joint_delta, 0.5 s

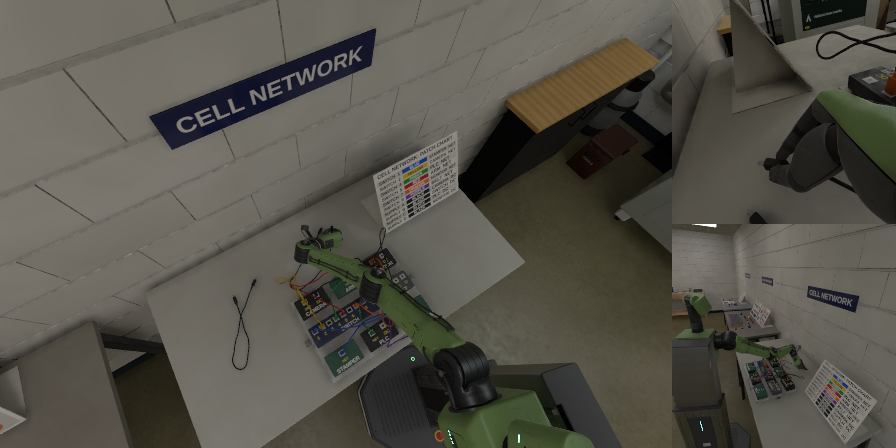R joints 23 55 38 -101 168, 231 -755 904, -17 -66 -74, -97 25 0, 2, tips 16 34 125, 16 57 126, 7 45 64, -10 43 56. Torso joints 735. Base. Camera 382 -243 2116, -13 -40 -91, -96 26 2

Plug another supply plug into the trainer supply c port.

R500498497504502498t500507498i501492497m500500501r500500501 T558 B500500500
